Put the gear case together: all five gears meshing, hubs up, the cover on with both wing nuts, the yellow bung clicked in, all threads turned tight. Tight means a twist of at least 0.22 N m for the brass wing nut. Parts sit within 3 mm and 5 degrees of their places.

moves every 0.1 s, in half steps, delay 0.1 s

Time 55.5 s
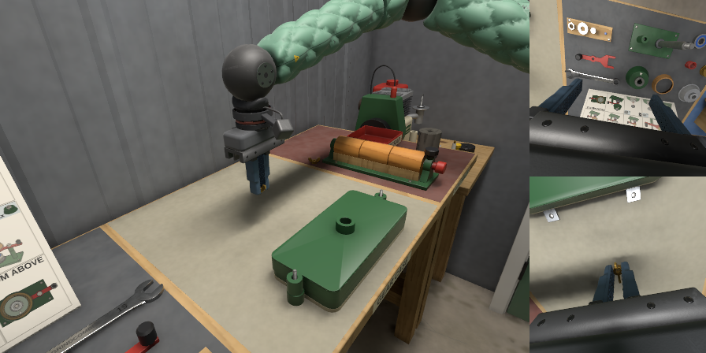C528 R489575372500600500434501425014e586490449 L429528282500600500430500429110e498504180

R529496393e457492448 L504496501
R529496393e457492446
R527498395e456494444
R527496402e458494444
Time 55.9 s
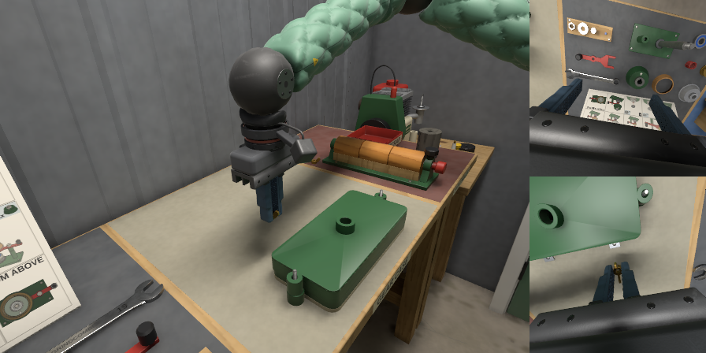C528 R495575347500600500434501425014e577486435 L429528282500600500430500429110e498503180

R524498415
R519498432
R514496454
R510496471
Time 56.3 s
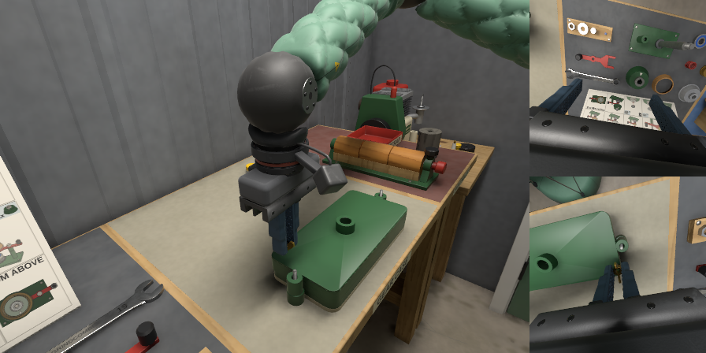C528 R499575331501600501434501425014e573484428 L429528282500600500430500429110e498503180

R507498486
hold
hold
hold
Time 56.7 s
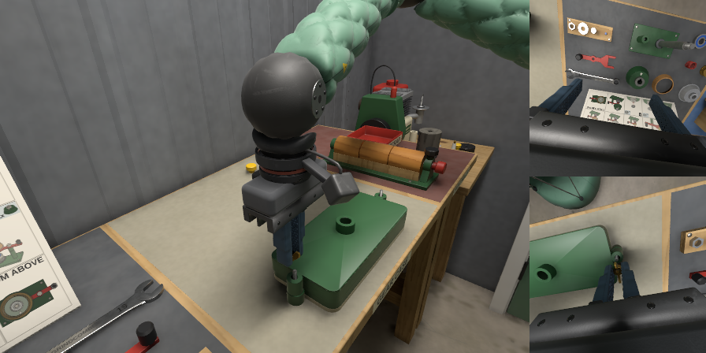C528 R500575327501600500434500425014e571484426 L429528282500600500430500429110e498503180

hold
R506502499500500502500
R509510496
R509516494
R507518496
R506516499
